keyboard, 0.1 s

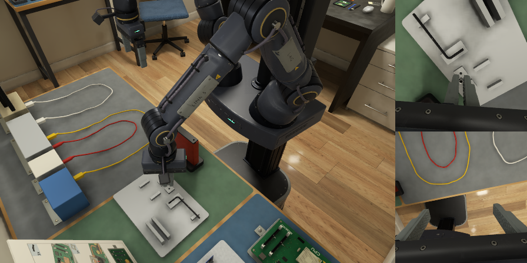R -211 462 793, 0 100 0, -57 0 82, 110. L -90 648 419, 0 100 0, -100 0 -5, 7. Base. Camera 699, -1 72 69, 100 1 0

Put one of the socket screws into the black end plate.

L> r26 w3 q2 x7
